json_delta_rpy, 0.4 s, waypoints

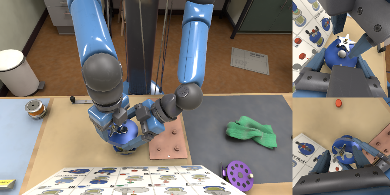R 545 -6 116, 0 0 -100, -84 54 0, 64. L 538 26 79, 25 -75 -62, -95 -32 0, 86. Base. Camera 797 95 600, -61 -3 -79, -10 99 4

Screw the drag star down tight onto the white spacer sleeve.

{"right": {"position": {"x": 0.0, "y": 0.0, "z": -1.0}, "rotation": {"roll": 0.0, "pitch": 0.0, "yaw": 53.3}}, "left": {"position": {"x": -0.4, "y": 0.1, "z": -0.2}, "rotation": {"roll": 0.1, "pitch": 0.0, "yaw": 0.0}, "grip": 0.83}, "base": {"forward": -0.1, "left": 0.1, "turn_left": 0.0}}
